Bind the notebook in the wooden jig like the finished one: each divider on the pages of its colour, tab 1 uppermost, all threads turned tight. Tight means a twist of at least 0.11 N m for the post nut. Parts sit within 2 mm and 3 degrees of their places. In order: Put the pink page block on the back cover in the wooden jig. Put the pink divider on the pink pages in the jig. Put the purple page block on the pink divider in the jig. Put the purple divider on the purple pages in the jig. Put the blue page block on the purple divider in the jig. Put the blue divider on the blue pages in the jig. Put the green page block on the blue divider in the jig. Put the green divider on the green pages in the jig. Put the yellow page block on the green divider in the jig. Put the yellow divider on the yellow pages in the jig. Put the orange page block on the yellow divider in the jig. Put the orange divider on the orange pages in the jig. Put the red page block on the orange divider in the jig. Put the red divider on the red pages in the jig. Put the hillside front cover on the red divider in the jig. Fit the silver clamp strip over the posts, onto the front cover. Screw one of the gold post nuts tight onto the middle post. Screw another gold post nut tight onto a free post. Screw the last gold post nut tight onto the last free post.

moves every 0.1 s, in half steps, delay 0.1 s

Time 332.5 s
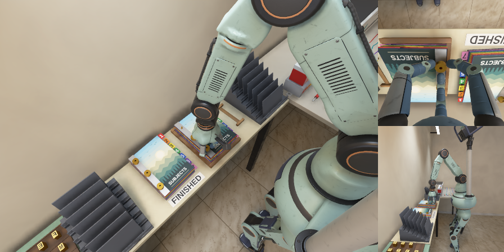C554 R509680352500600500406500466027t500478647i518511647m481511647e539537341

R500500500502390501500
R500500500502388499500
R500500500501388498500
R500500500500390500500
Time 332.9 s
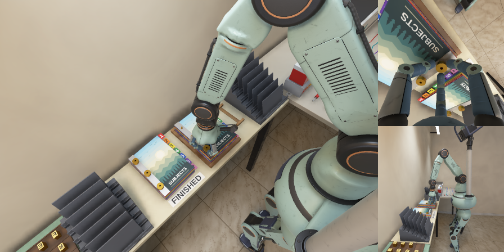C554 R509680352500600500462501408028t500478647i518511647m481511647e539537341

R500498500500390500500
R500498500502388501500
R500500500502388501500
R500500500501390498500
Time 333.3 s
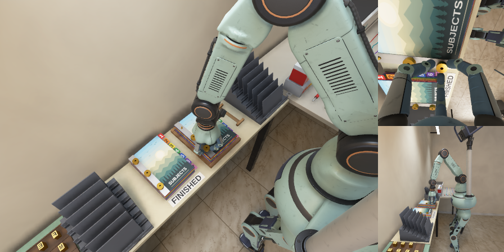C554 R509680352500600500543500410028t500478647i519511647m481511647e540537341

R500500500501396498500
R500500500500436500500
R502500501500478500500
hold
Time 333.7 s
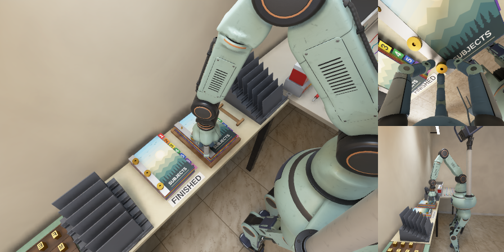C554 R509680352500600500586500450028t500478647i519511647m481511647e539537341

hold
Rt500505500i496498500m505497500
hold
Rt500505500i496498500m505497500
Ri496497500m501500499
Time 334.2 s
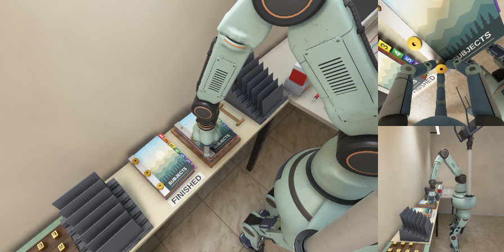C554 R509680352500600500587500450022t500482647i516509647m483509647e540537341

Rt500503498i497498498m505498497
Rt500506497i492495496m510495495
R500500500500508500500t500507497i491495495m511494495
R500500500499546502500
R500500500499588502500
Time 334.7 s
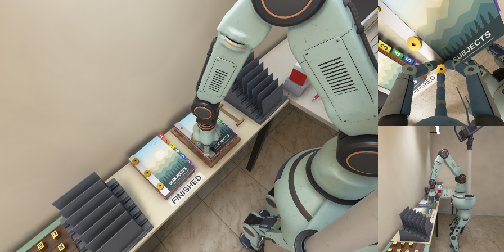C554 R509680352500600500586500449019t500483646i515509647m484509647e540537341

R500498500500608500500m509494496
R498498499500610500500t500507497i489496495m510493495
R498500499500612500500t500509496i488496494m511492494
R500500500498610501500t500510495i486495493m511491493
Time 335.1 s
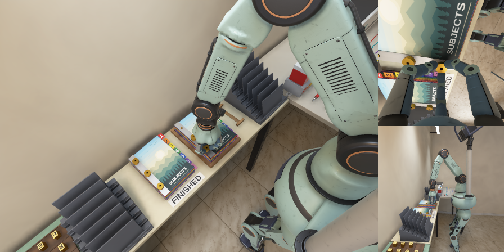C554 R509680352500600501528501404018t500483647i516508647m485509647e540537341

R498498499498612501500
R498498499500612500500m511492494
R498498499500612500500
R498498501500612500500
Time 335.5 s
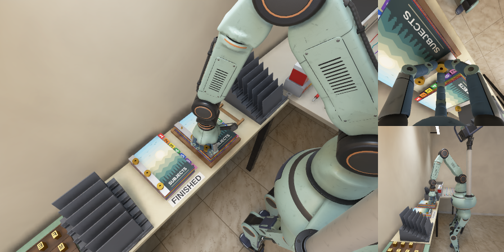C554 R509680352500600500457500410018t500483646i515508646m485508646e540537341

R498498501499610502500
R498498501499612502500
R498498501498612501500
R498498501498610501500
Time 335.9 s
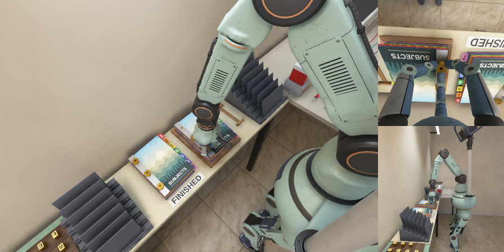C554 R509680352500600500404500471018t500483646i515508646m485508646e540537341

R498498501500610500500
R498498501500612500500
R498498501500612500500
R498498501499612502500i486496493
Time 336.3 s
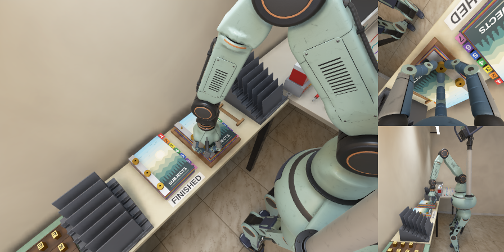C554 R509680352501600500420501560018t500483646i515507646m485508647e539537341

R498498501499610502500
R498498501499612502500
R498498501500610500500
R499498502500610500500
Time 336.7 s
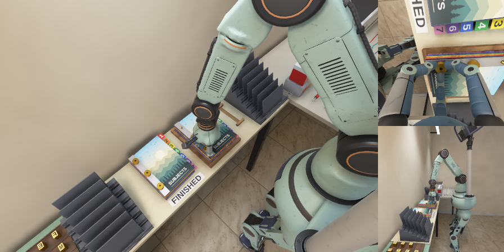C554 R509680352500600500493500600018t500483646i514508646m485508647e540537341

R499498502499612502500
R499498502499612502500
R499498502500612500500
R499498502500610500500
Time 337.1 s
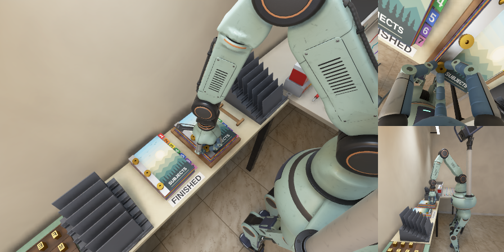C554 R509680352500600500569500572018t500483646i514508646m484508647e540537341

R499498502500612500500
R499498502499604502500
R500498500499566502500
hold
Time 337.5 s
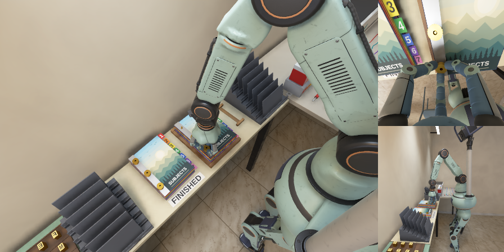C554 R509680352500600500600500500018t500484646i514509646m484508647e539537341

Rt500508497i490495495m511493495
Rt500506497i492496496m509494495
hold
hold
R500496500m509495496
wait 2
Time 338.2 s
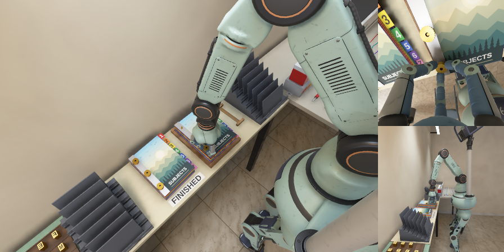C554 R509680352499600500599501490019t500483646i515509646m484508647e540537341

R500496500501454498500t500505498i493497497m508496497
R500496500501408498500t500502499i498499499m503498499
R500498500500390500500t500499500i501500500m500501500
R502498501500390500500t500496500i503500500m498503500
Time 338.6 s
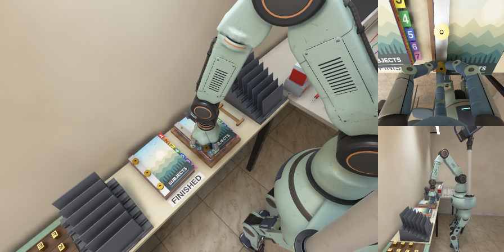C554 R509680352500600500594500533020t500483646i515510647m483507648e540537341

R502498501500388500500t500496500i504501500m498503499
R500500500500388500500
R500502500502388501500
R500502500502390501500t500499500i501500500
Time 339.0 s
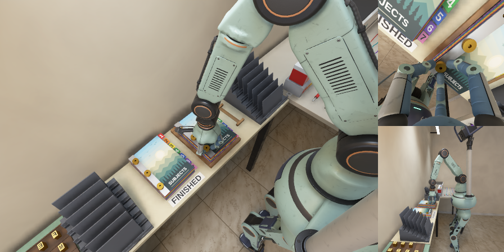C554 R509680352500600500539500592027t500479646i518511647m481510647e540536341

R500500500500390500500m500501500
R500500500501390498500
R500500500501388498500
R500500500500388500500
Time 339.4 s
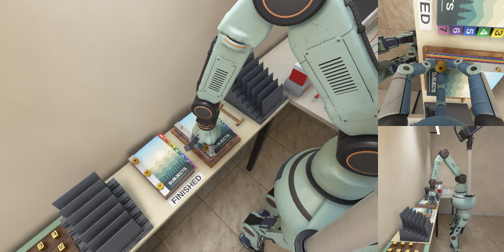C554 R509680352500600500457500590028t500478646i519511647m481511647e540537341

R500500500500390500500
R500500500502390501500
R500500500502390501500
R500500500501388498500
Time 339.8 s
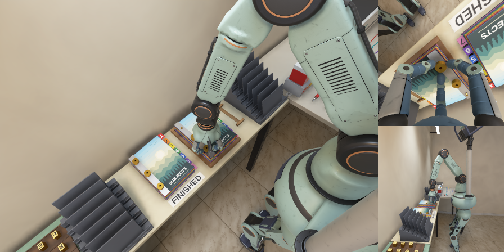C554 R509680352500600500404500529028t500478646i519511647m481511647e540537341

R500500500501388498500
R500500500500388500500
R500500500500388500500
R500500500502390501500
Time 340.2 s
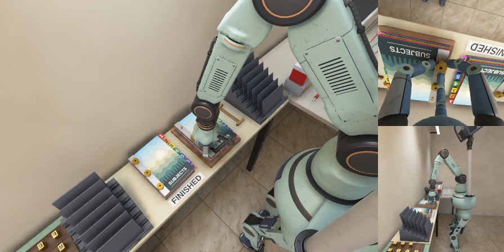C554 R509680352500600500409500458028t500478646i519511647m481511647e540537341

R500500500502390501500
R500500500501388498500
R500500500501390498500
R500500500502390501500
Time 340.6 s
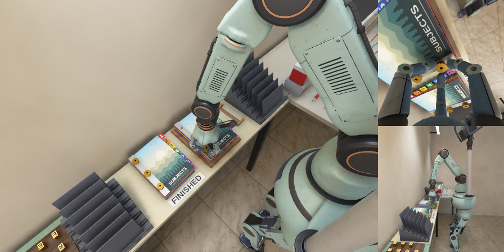C554 R509680352500600500481500402028t500478646i519511647m481511647e540537341

R500500500502388501500
R500500500500390500500
R500500500500390500500
R499500502500396500500
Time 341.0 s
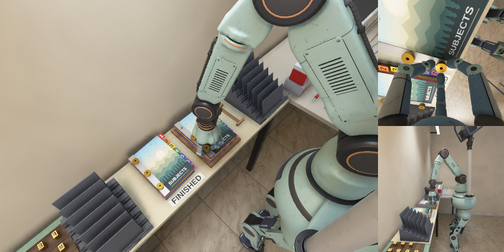C554 R509680352500600500560500420028t500478646i519511647m481511647e540537341

R500500500500436500500
hold
hold
hold
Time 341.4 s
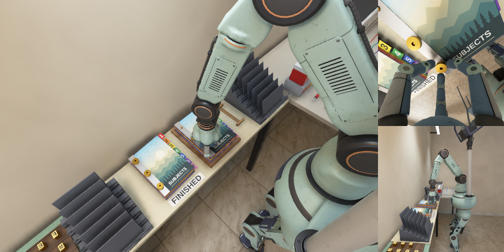C554 R509680352500600500586500449028t500478646i519511647m481511647e540537341

hold
hold
R499502502
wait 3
Rt500504500i496497500m505498500
hold
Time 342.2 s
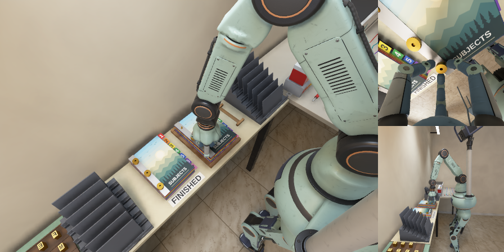C554 R509680352500600500586500449028t500479646i519511647m481511647e540537341

Rt500504500i496497500m505497500
Rt500504501i495498500m500499500
Rt500501500i497499499m503498499
Rt500504498i493496496m508495496
Rt500506496i491495494m511494494
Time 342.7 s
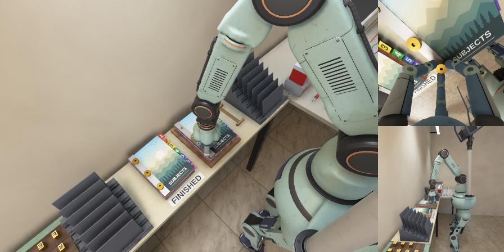C554 R509680352500600500586500448020t500483647i515508647m484509647e540537341

Ri491495495
R498500499500524500500m510495495
R500500500500568500500
R500500500500600500500m509494496
R500498500500610500500i490497496
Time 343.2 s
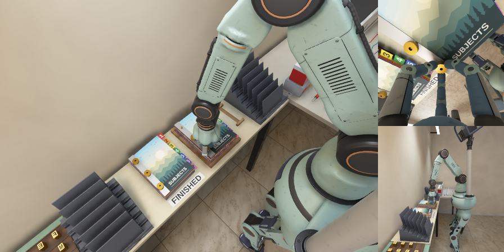C554 R509681352500600500571500430018t500483646i515507646m485510646e539537341

R498498499500610500500t500507497i488497495m510492495
R498500499500610500500i487496494m511491494
R500500500500612500500t500508496i486496493
R498498499499612502500
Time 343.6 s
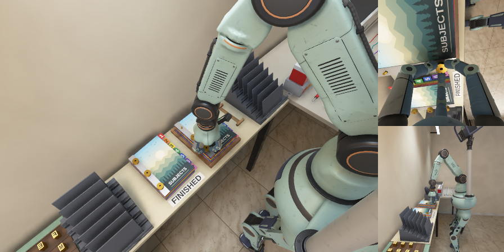C554 R509681352500600500497500400018t500483646i516507646m486510646e539537341

R498498499499612502500
R498500501498612499500i486497494
R498500501498610499500
R498498501499612502500
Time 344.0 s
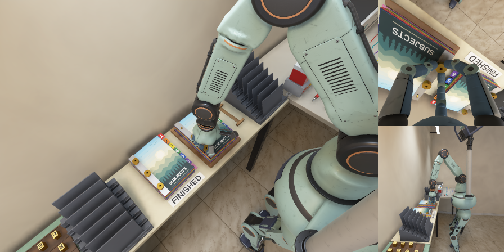C554 R509681352500600500424500435018t500483646i515506646m486509646e539537341

R498498501499612502500
R498498501500612500500
R498498501500612500500
R499498502499610502500i485498494m510491494
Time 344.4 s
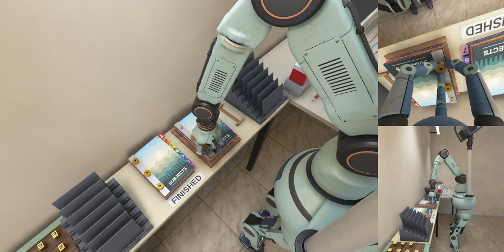C554 R509681352500600500400500504018t500483646i515506646m486509646e539537341

R499498502499610502500
R499498502498612501500
R499498502498612499500
R499498502500614500500
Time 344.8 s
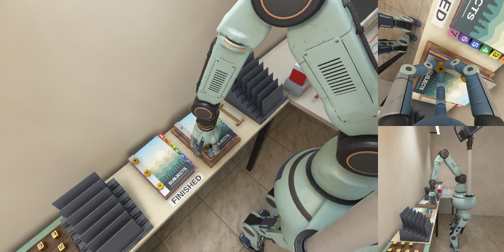C554 R509681352500600500444500583018t500483646i514507646m485508647e539537341

R499498502500612500500
R501498502499612502500
R502498501499610502500
R500498500500610500500i488498494m512493493
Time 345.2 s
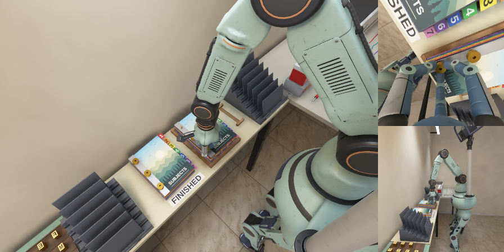C554 R509681352500600500525500597018t500482646i514507646m484507647e539537341

R500498500498612499500
R500498500500612500500
R500498500500612500500
R500498500499612502500
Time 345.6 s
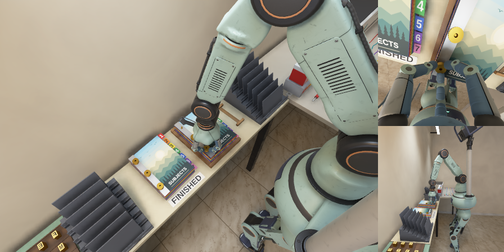C554 R509681352500600500588500547018t500483646i514508646m484508647e539537341

R500498500499586502500
R500498500500542500500
Rt500507497i490497495m511493494
Rt500505498i492498496m509494495
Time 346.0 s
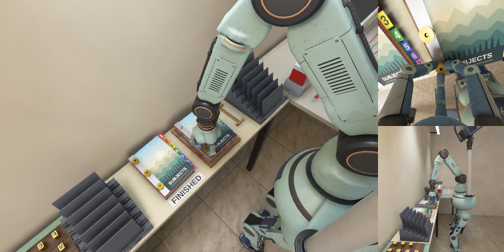C554 R509681352500600500599500488018t500483646i514508646m484509647e539537341

Ri491498496m509494496
hold
hold
R501496498
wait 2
R500498500500454500500t500504498i493498497m507496496
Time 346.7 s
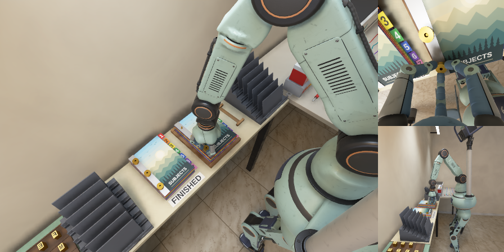C554 R509681352500600500599500488019t500483646i514508646m484509647e539537341

R500498500500408500500t500501499i498499499m502499499
R500498500500390500500t500499500i501500500m500501500
R500498500502390501500t500497500i503501500m498502500
R500498500502390501500t500497500i503501500m498503500
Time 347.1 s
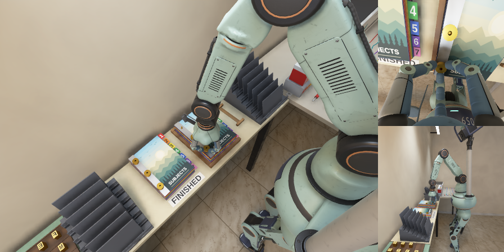C554 R509680352500600500586500551021t500482646i515510647m482508647e539537341

R500500500501388498500t500498500
R500500500501390498500i502501500
R500500500500388500500
R500500500500388500500t500499501
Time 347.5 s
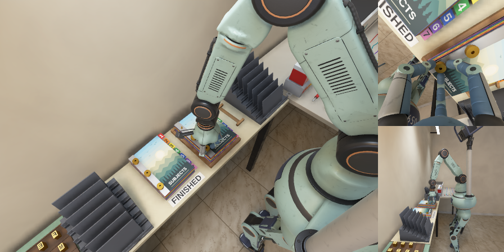C554 R509680352500600500520500598027t500479646i518511647m481511647e540537341

R500500500500388500500i501500500
R500500500500390500500
R500502500502390501500
R500502500502390501500
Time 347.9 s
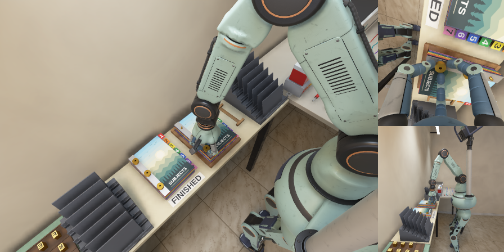C554 R509680352500600500440500580028t500478647i519511647m481511647e540537341

R500500500501390498500
R500500500501388498500
R500500500500388500500
R500500500500390500500
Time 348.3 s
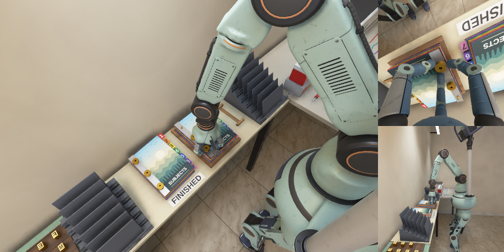C554 R509681352500600500400500508028t500478647i519511647m481511647e539537341

R500500500502390501500
R500500500502390501500
R500500500501390498500
R500500500501388498500
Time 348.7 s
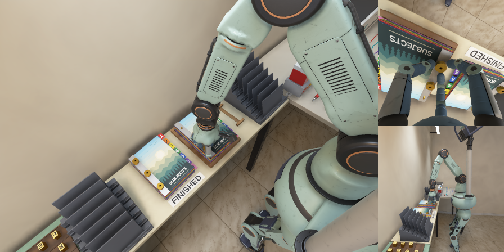C554 R509681352500600500427500432028t500478647i519511647m481511647e539537341

R500500500500388500500
R500500500502390501500
R500500500502388501500
R500500500500388500500
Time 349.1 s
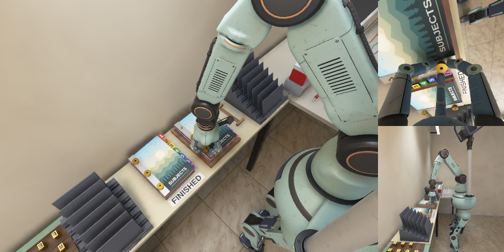C554 R509681352500600500502500400028t500478647i519511647m481511647e539537341

R500500500500390500500
R500500500502388501500
R500500500502396501500
R500500500500436500500
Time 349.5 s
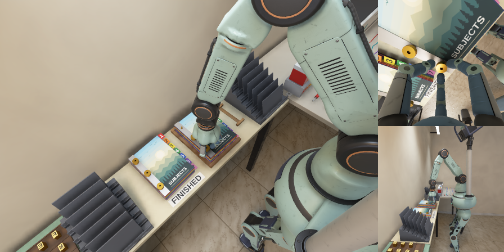C554 R509681352500600500575500434028t500478647i519511647m481511647e539537341

hold
R500500500500496500500
hold
R500500500t500506500i496497500m506497500
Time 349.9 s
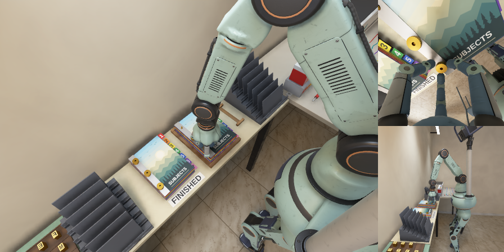C554 R509681352500600500587500450028t500478647i519511647m481511647e539537341

hold
Rt500506500i495497500
Rt500501499i499500499m502499499
Rt500505497i494497497m507496496
Rt500509496i490494495m511493494
R500500500500508500500t500511495i487493493m514492492
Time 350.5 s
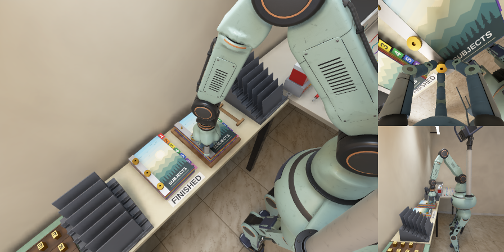C554 R509681352500600500587500450020t500482647i516509647m484509648e539537341

R500500500500546500500
R500500500500588500500m513492493
R500498500500608500500t500507497i491496496m509494496
R500498500498612499500t500508497i490496496m510493495
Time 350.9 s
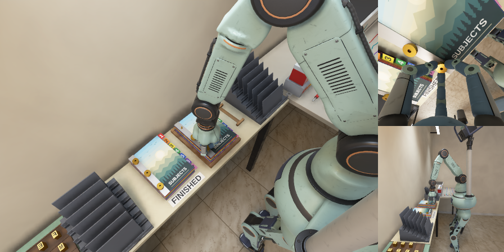C554 R509681352500600500565500424018t500484646i516508646m486509647e539537341

R500500500498612499500t500509496i488495495m511492494
R500500500500612500500t500510495i487495493m512491493
R500500500500612500500i486495493
R500500500499612502500
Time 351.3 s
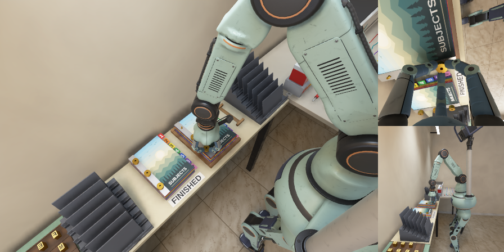C554 R509681352500600500487500401018t500484647i516508646m486509647e539537341

R498498499499612502500i487495494
R498498499498610499500
R498498499498610499500
R498498499500612500500
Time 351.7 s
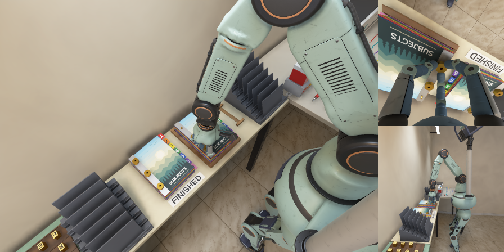C554 R509681352500600500418500443018t500483646i516508646m486508647e539537341

R498498499499612502500
R498498501499612502500
R498498501500612500500
R498498501500612500500
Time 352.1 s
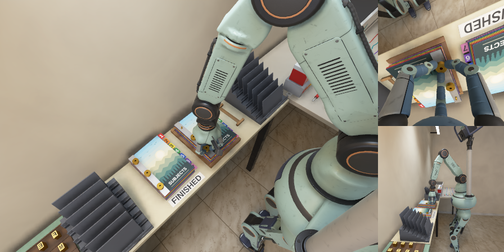C554 R509681352500600500403500523018t500483646i516508646m486508647e539537341

R498498501499612502500
R498498501499612502500
R498498501499612502500
R498498501499614502500
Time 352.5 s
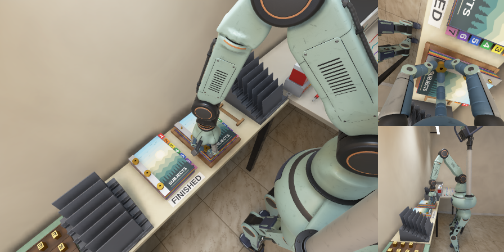C554 R509681352500600500452500588018t500483647i515507646m486508647e539537341

R498498501499612502500
R499498502500610500500
R499498502500610500500
R499498502499612502500
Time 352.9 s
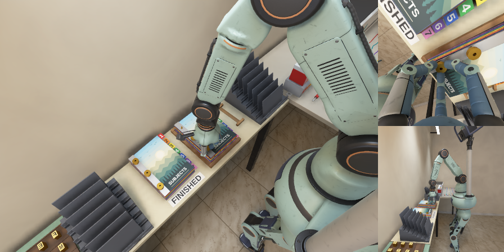C554 R509681352500600500534500594018t500483647i515507646m485508647e539537341

R499498502499612502500i487497494
R499498502500612500500
R499498502500610500500
R500498500500604500500
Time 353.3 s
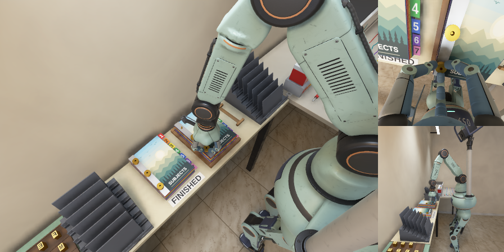C554 R509681352500600500593500538018t500483646i515508646m485508647e539537341

R500498500500566500500
R500498500500524500500
Ri488494494
hold
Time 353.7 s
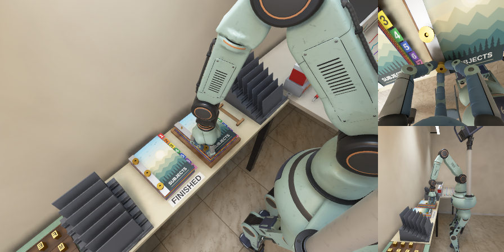C554 R509681352500600500599500488018t500484646i514509646m485508647e539537341

R500498500500492500500t500508497i491496496m510494495
R500498500500452500500t500503499i497499499m503498499
R500498500500412500500t500499500i501501500m499501500
R500498500500392500500t500497500i503501500m498502500
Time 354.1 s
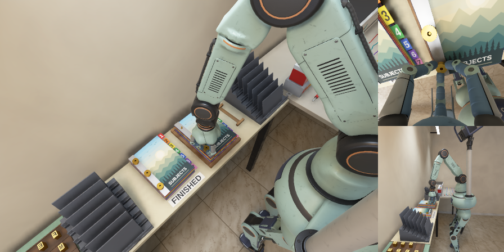C554 R509681352500600500600500503019t500483647i514510647m484507647e539537341

R502500501500388500500t500496500i504501500m498503500
R501500502500390500500
R500500500500388500500i501500500m499502500
R498500499502388501500t500499500i501500500
